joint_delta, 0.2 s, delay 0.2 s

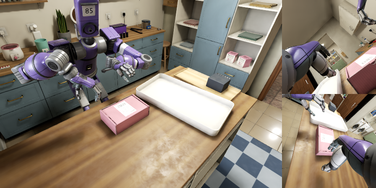R joints 132 56 -71 84 106 -86 -29, 561 -257 180, 0 -10 -99, 50 86 -9, 65, tips 15 7 125, 21 87 125, 4 86 125, -12 87 121. L joints 101 30 -79 138 -22 -102 67, 526 25 163, 85 5 -53, -53 12 -84, 60, tips 15 -9 125, 21 -84 126, 4 -84 125, -13 -85 122. Torso joints 299. Base. Camera 1208 -502 685, -59 55 -60, 67 75 3

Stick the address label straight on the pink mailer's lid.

done
